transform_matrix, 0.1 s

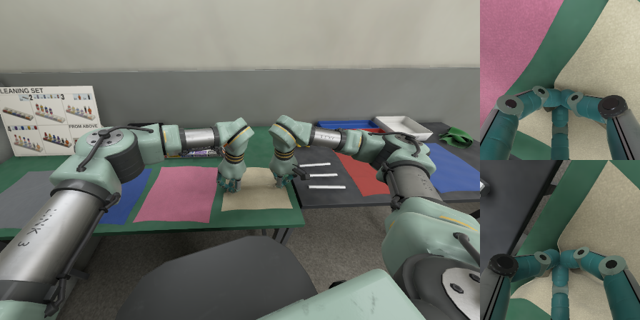R 430 -296 19, -3 -13 -99, 20 97 -14, 0, tips 0 -8 143, 6 4 143, -7 4 142. L 470 -97 20, 3 14 -99, 75 -66 -7, 0, tips 0 7 145, 6 -2 143, -9 -5 144. Base. Head -17 43. Camera 105 -27 507, 70 -22 -69, -30 -96 0
right matrix: -0.980 0.199 -0.027 0.430 0.201 0.970 -0.135 -0.296 0.000 -0.137 -0.991 0.019; gripper: 0.000; thumb: 0.000 -0.008 0.143; index: 0.006 0.004 0.143; middle: -0.007 0.004 0.142
left matrix: 0.661 0.750 0.029 0.470 0.741 -0.658 0.136 -0.097 0.122 -0.069 -0.990 0.020; gripper: 0.000; thumb: 0.000 0.007 0.145; index: 0.006 -0.002 0.143; middle: -0.009 -0.005 0.144
base: 0.000 0.000 0.000
head: -0.300 0.750

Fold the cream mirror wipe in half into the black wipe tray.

right matrix: -0.980 0.199 -0.028 0.429 0.201 0.970 -0.135 -0.296 0.000 -0.138 -0.990 0.026; gripper: 0.016; thumb: 0.000 0.010 0.131; index: -0.017 -0.009 0.123; middle: 0.016 -0.009 0.124
left matrix: 0.661 0.750 0.029 0.469 0.740 -0.658 0.136 -0.097 0.121 -0.069 -0.990 0.027; thumb: 0.000 -0.001 0.140; index: -0.003 0.001 0.138; middle: 0.002 0.001 0.138
head: -0.302 0.750
